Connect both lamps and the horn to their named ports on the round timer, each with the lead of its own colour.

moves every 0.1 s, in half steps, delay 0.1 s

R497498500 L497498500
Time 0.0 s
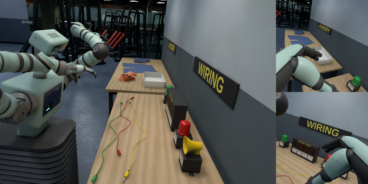C520 R439562469527576559593463506080t513490603i518589604m503590605e380531373 L444532592585552497492506401080t513510603i518411604m503411605e448538521

B500504500
B501514501
B501528503
L500504518 B501540504
R500496521 B502550505
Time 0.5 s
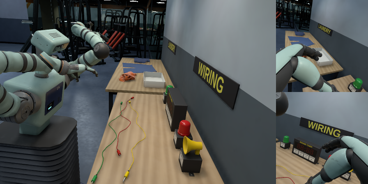C520 R440562476526576560593463506080t513490603i518589604m503590605e381530380 L444531599585552498493507401080t513510603i518411604m503411605e449538528

B502557506
B502560506
B502558505
B502554505
B501546505
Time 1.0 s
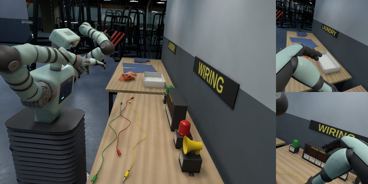C520 R444562512525576560592463509080t513490603i518589604m503590605e387531410 L445532635585552499495506400080t513510603i518411604m503411605e451538560

B501536504
B501524502
B500511501
hold
hold
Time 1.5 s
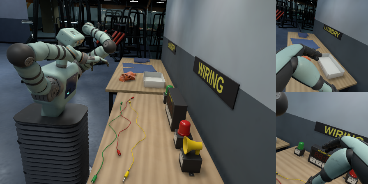C520 R445562528525576560592463510080t513490603i518589604m503590605e389531427 L445532651585552500496506400080t513510603i518411604m503411605e452538578

hold
hold
hold
hold
hold
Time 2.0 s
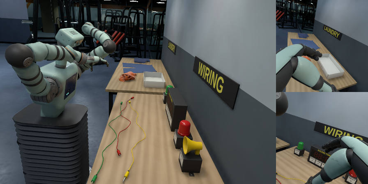C520 R445562527525576560592463510080t513490603i518589604m503590605e390531427 L445532650585552500496506400080t513510603i518411604m503411605e452538578

hold
hold
R497498500
R500508503e506510500 L500510503e518524519
R503526503499500501500e528538493 L503528503e532548537
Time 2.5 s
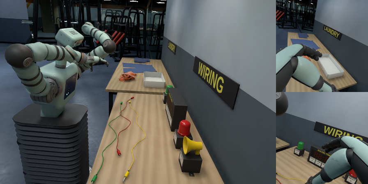C520 R445562526525576560592463510080t513490603i518589604m503590605e390531427 L445532649585552500496506400080t513510603i518411604m503411605e452538578

R511546502499500504500e543560491 L506538503499500501500e532556539
R521554500500500506500e541560494 L504536501e523548534
R518544498502500504500e527546497 L496526499e516534527
R504522498e514522499 L484508499501500499500e508516524
R493502502500500500500e504504501 Le505506515
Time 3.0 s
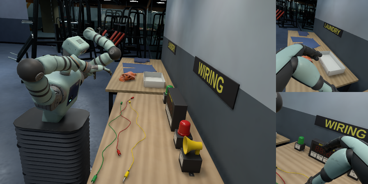C520 R450575526522577560594466509080t513490603i518589604m503590605e398543426 L447542649585553500496506400080t513510603i518411604m503411605e459550587

L490496502500500497500
hold
L501500501
hold
Lm500502500
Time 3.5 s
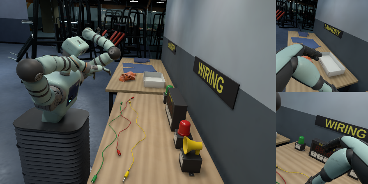C520 R449575526522577560594466509080t513490603i518589604m503590605e398544426 L445541649585552500496506400080t513510603i518411604m503411605e459551589

Li498500500m500517498
Li496500500m500540486
L497498500i496500500m501548466
Li497500500m502535461
Lm502515471
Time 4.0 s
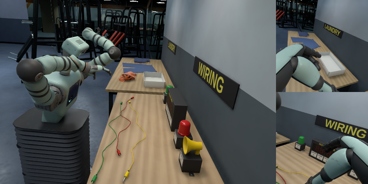C520 R449575526522577560594466509080t513490603i518589604m503590605e398544426 L445541649585552500496506400064t513510603i514411604m504456584e459550589

hold
Lm500500495
hold
Rm500498500 Lm500500499
Ri498500500m500483498
Ri496500500m500460486
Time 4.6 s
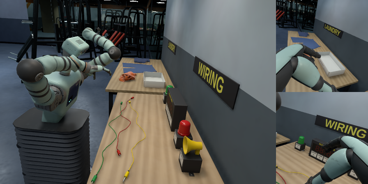C520 R449575526522577560594466509080t513490603i518589604m503589605e398544426 L445541649585552500496506400061t513511603i513411604m505463562e459551589

Ri496500500m501452466
Ri497500500m502465461
Rm502485471
hold
hold
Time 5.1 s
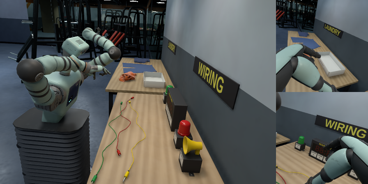C520 R449575526522577560594466509060t513490603i513589604m505537567e398544426 L445541649585552500496506400061t513511603i513411604m505463562e459551589

R515484489507496495500t500501500i500499500m500500498 L488498486496498510500t500499500i500501500
R533472476514492488500t500506501i500494501 L479500470493494520500t500494501i500506501e489490458
R546472455517486478500t500512501i500489501 L466502454492488530500t500488501i500511501e487492445
R551476441520480469500t500515501i500485501 L452502443488482537500t500485501i500515501
R542488435516478464500t500513500i500486500 L441504439485478540500t500487500i500514500
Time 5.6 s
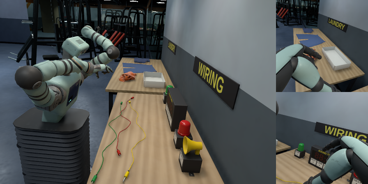C520 R456571521524570568589457512052t513495604i513583605m505537562e399552419 L441543644577564502501502400052t513505604i513417605m505463562e457548582

R527500441509476460500t500503500i500496500 L435506441485476540500t500496500i500504500
R509510454504476460500t501517499i501483499m500500498 L436504445485476538500t501482499i501517499m500500498e495508466
R497516468501476463500t500503500i500498500m500500501 L439504448485476535500t500495500i500503500m500500501e500508482
R487522478498474466500t501516498i501485498m500500499 L443504446485474532500t501483498i501516498m500500499e508514491
R481528485493472469500t499497500i499505500m500500501 L450504445485474529500t499504500i499495500m500500501e508516494
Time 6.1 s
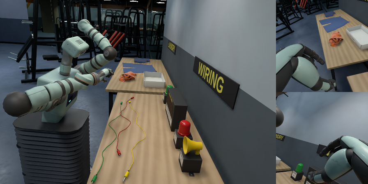C520 R462572507529554579564427526024t513513604i514563605m505537561e393572407 L423545627549587506524493403023t513486604i514437605m505463561e454549572

R481534491491470471500e512566484 L454502440483474528500e510516498
R484540491490468469500e519568488 L455502430482468529500i499491501e510520492
R487546491486464468500e521552495 L460504421482464529500t500504500e515528495
R491552492480462471500e527528500 L473504414482460526500e518534498
R497558495476462476500 L489506410484458524500e526542510
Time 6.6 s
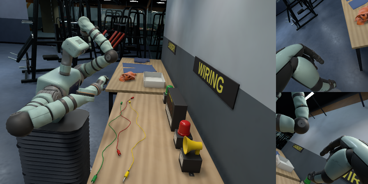C520 R458583503521553582528416547029t513511604i513568605m505537562e396590403 L409547608522598503553491416029t512489604i513432605m505463562e457554570

R501564496473462479500 L509512409490458520500e535554524
R505568497469462483500 L528520415494458519500
R514568496464462486500 L546528425501458520500e536584519
R519566493461464489500 L557538433510460522500e536590535
R521566492459466492500 L565548448517464523500e530606527
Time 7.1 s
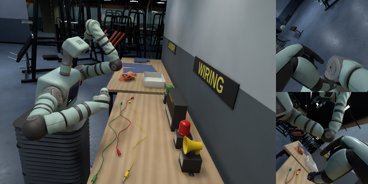C520 R459602501504571570491430571029t513510604i513568605m505537562e409594405 L413552583501600503583501444030t513490604i513431606m505463562e465570574

R526562489457468494500 L566556460520468526500e525608538
R530552484456470495500 L565564467521470527500e517606553
R530546481455472497500 L562570475524472527500e512580594
R531540480453472498500 L557574481525476526500e504538636
R531534477453472498500 L553580486524476524500e495502640
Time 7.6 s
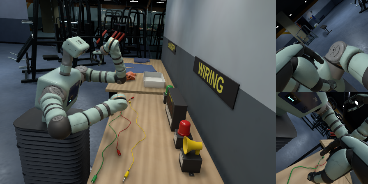C520 R467620495490593536464463585029t513510604i513568605m505537562e428596413 L431568571473594521591532475030t513490604i513431606m505463562e471596589

R531528474456472498500 L548582489522478520500e485478618
R532524470456470498500 L546584490521480516500e482464589
R531518466455470500500 L542586495520482510500e484456563
R529516464456470501500 L538588499521484503500e488458537
R529514462458468502500 L537588504521488497500e492460515
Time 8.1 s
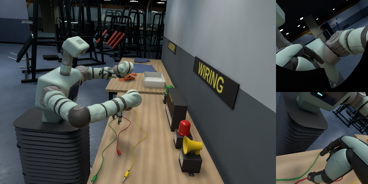C520 R476629486486599491440499580029t513510604i513568605m505537562e444589425 L445592567452580534586551502030t513490604i513431606m505463562e469591616

R526512456459466504500e536452556 L537586509521492495500e497466500
R523514453462464503500 L536584514522494490500e501466487
R521514449465460506500 L536582519520498486500e503460476
R520518445468458509500 L540578525522502482500e502456467
R517520440468458512500 L544574532522506479500e505456453
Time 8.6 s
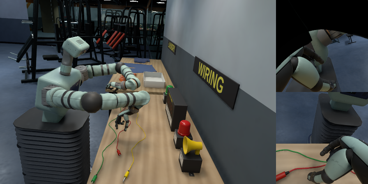C520 R484633471491587451417520552029t513510604i513568605m505537562e453578439 L457616571453574547588544519030t513490604i513431606m505463562e468582616

R513522434470458513500 L549568536523510478500e504460445
R510522429473458516500 L552562538523514475500e504472442
R509522422473458518500 L556552542523520475500e505488443
R508520416474458520500 L562544545524524473500
R505520413476460521500 L566534543524526473500
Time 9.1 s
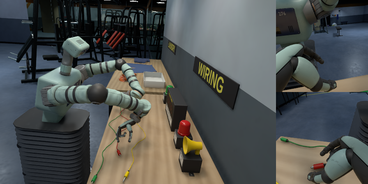C520 R489638451504569428402516510029t513510604i513568605m505537562e457572448 L472635582474569567596521516030t513490604i513431606m505463562e469574603

R504514418478464518500 L563522538521526476500
R501510436484472515500 L547512526516520482500
R498506458491480510500e500512492 L528504514511514488500
R498504482496490504500 L510500507
L500500503
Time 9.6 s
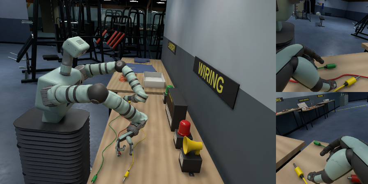C520 R491641431516557419402500480029t513510604i513568605m505537562e457573448 L489641591500559581600501499030t513490604i513431606m505463562e470575593

hold
R496498502
hold
hold
R495496503 L493496502
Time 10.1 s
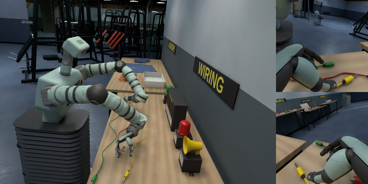C520 R491642430517557419402500479029t513510604i513568605m505537562e457573447 L489641591501559581600501498030t513490604i513431606m505463562e470575593

R495494503
R496494502
hold
hold
R504504490500506500500t500504500i500497500 L497506516500504500500t500496500i500503500
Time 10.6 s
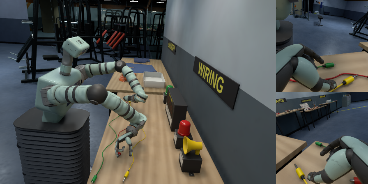C520 R491641431517557419402500479029t513510604i513568605m505537562e456573447 L489641591501559581600501498030t513490604i513431606m505463562e470575594

R510514477500514500500t500506500i500495500 L498516533500508500500t500494500i500505500
R518524465499522499500i500495500 L501524550501510499500
R522530455499526499500t500505500i500495500 L502532561500512497500t500495500i500505500
R517534457500522500500t500504500i500495500 L500536559499512499500t500496500i500506500
R511532464499516499500t500504500i500495500 L501532550500510500500i500506500
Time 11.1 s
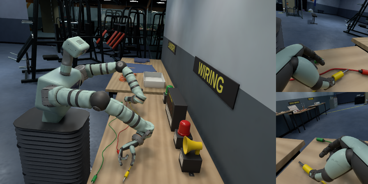C520 R495648421502556417400499497020t513516605i513562605m505537562e459582449 L490648603509558581599500490021t513484604i513437606m505463562e470577600

R504524474500508497500t500504500i500495500 L500526535t500497500i500506500
R501516484501502499500t500504500i500495500 L498518520t500496500i500506500
R498508493500500500500t500504500i500495500 L498508509t500496500i500506500
Rt500505500i500495500 Lt500496500i500506500
Rt500505500i500495500 L499498501t500496500i501506500
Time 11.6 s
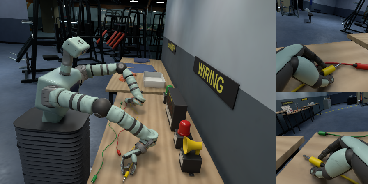C520 R496654416497556417400500503011t513522605i513555605m505537562e461591450 L491654609511558581599500487011t513479604i513446606m505463562e470581605

Rt500504500i500495500 Lt500496500i501507500
Rt500505500i501495500 Lt500496500i501507500
Rt500505500 Lt499499500i500505500
Rt500506498i501494498 Lt500493498i501508497m500500499
Rt501512495i502488495m500500497 Lt501486496i502513494m500500497
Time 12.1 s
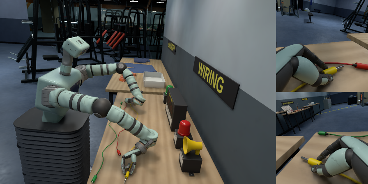C520 R496654416497556417400500503004t513526605i514551606m505537562e461591450 L491654609511558581599500486006t513476605i513452607m505463562e470581605

Rt502517493i503483492 Lt502481493i503517491
Li503516492m500500497
Rm500500497 Lt503481494i502517493m500500497
Ri501485494 Li499518492
Rt504516495m500500497 Lt505483495m500500497
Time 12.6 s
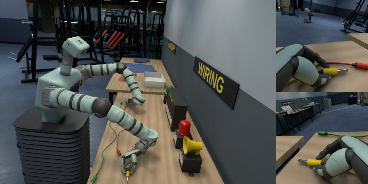C520 R496654416497556417400500503002t511528604i516549605m505537558e461591450 L491654609511558581599500486002t511473604i517453606m505463558e470581605

hold
Rt505516494m500500497
Lt506483494m500500498
R496484502501496499500t506515494i499484493m500500498 L497486500499506499500
R496466502503490497500 L499464499496512496500
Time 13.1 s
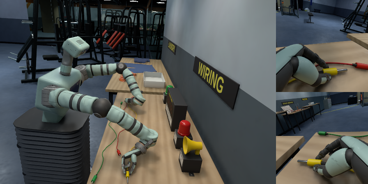C520 R496654416498556417400500503001t511529604i517549605m505537555e461591450 L491654609512558580599500486002t511473604i516453606m505463555e470581605

R499450504504480496500m500501498 L504450487493520493500t507483494m500499498
R506444508507468493500 L512444468491530492500
R516452512508462491500 L524452449490538491500
R525466517508458491500 L535466432489540488500
R531476520509456490500 L541478424488540486500
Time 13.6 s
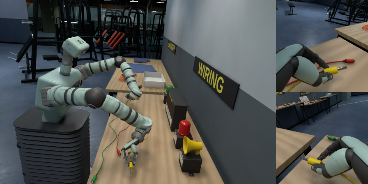C520 R500642419524560424403507476003t515528604i513549605m505538553e456576444 L496642600537563568591490460003t514474604i516453606m505462553e467569604

R532480521509456490500 L543482423487542488500
R532482521509456490500 L543484423487542488500e503502470
R532486521509456490500 L543488423487542488500e503504470
R532490521509454490500 L541492424487542488500e504508469
R534494519509454490500 L543496423487542488500
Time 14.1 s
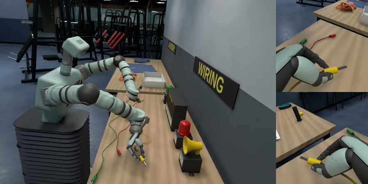C520 R511639425558562447423519439003t515528604i513549605m505538552e449569437 L509638577566564540567474430003t515474604i516453606m505462552e467566595

R534498519509454490500t501516495 L545500422487542488500
R535506521509454490500 L546506425487540488500
R536510519509454490500 L546510425487540488500
R536510519511454488500 L547512427487542488500
R542514516509456490500 L552516433487540488500
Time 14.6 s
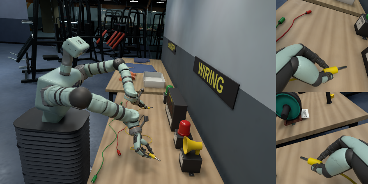C520 R523640431580558484459532414003t515528604i513549605m505538552e443571429 L523640553581559503533460415003t515474604i516453606m505462552e468570588

R550520513509458490500 L558520444488538486500
R549522509508466491500 L553522465491532489500
R538518502505476494500 L542520486493522493500
R524510500503488497500 L525512499496512496500
R508504500501496499500 L509504505
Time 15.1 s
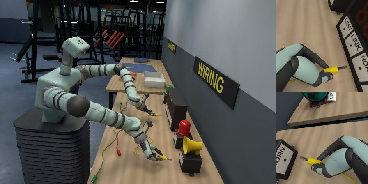C520 R535646434584552513490540409003t515528604i513549605m505538552e442578425 L536645541583551476505451413003t515474604i516453606m505462552e470579586

Rt500516494
L497496503
hold
hold
hold
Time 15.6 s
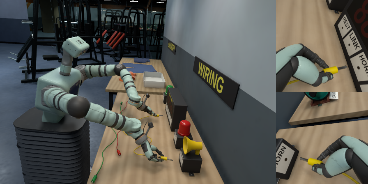C520 R536646434584552515491541409003t513528604i513549605m505538552e442579425 L537646541583551475504451413003t515474604i516453606m505462552e470580587

L497498503
hold
hold
Lt505482494
hold
R499496501500498500500 L500496503500502500500
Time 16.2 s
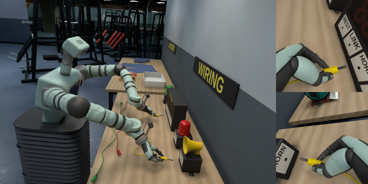C520 R536646434584552514491541409003t513528604i513549605m505538552e442579425 L537646541583551475504451413003t516474604i516453606m505462552e470580587

R507496501500492497500 L511498502499508501500
R518496498498484493500 L524500503499512504500
R525498496498478490500 L533500505499514504500
R527498494501478490500 L533500505499516504500t501483494
R522496496501482493500 L526498504
